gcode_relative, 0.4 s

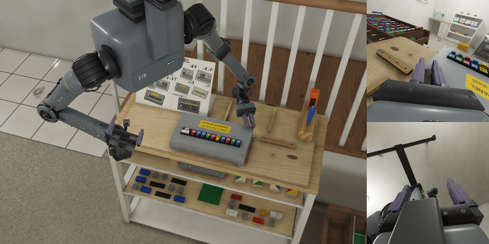R 240 -246 580, 38 0 92, 73 62 -30, 94. L 203 448 95, 87 -45 -21, -46 -89 0, 20. Base. Camera 1145 -676 1625, -56 41 -72, 62 78 -3

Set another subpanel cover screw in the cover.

T2 G91 G1 X0.8 Y-0.1 Z24.3 A2.9 B-1.7 C-2.5 S25.2
